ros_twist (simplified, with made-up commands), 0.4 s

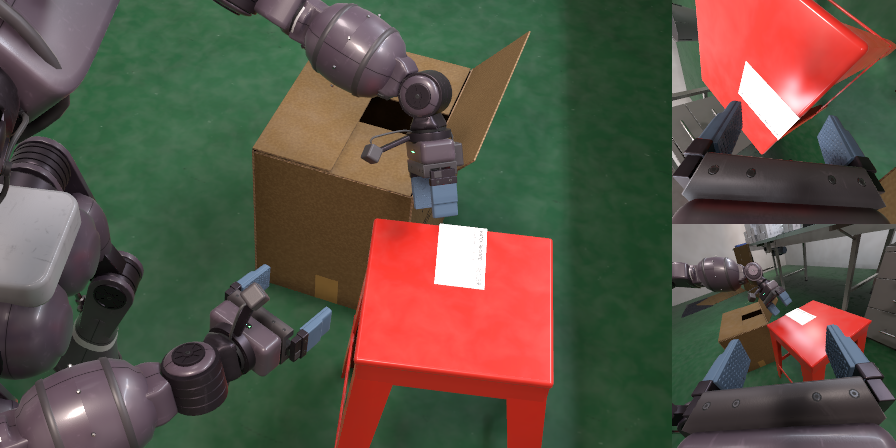R 566 -96 641, 54 84 -7, 84 -54 -1, 94. L 742 241 505, 20 -58 -79, -28 74 -61, 94. Camera 702 -995 1760, -6 68 -73, 99 13 3

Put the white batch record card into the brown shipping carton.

right_twist: {linear: {x: 0.000, y: 0.000, z: 0.000}, angular: {x: 0.00, y: 0.00, z: 0.00}}
right_gripper: {position: 0.094}
left_twist: {linear: {x: 0.056, y: -0.021, z: -0.100}, angular: {x: 0.00, y: 0.00, z: 0.00}}
left_gripper: {position: 0.094}
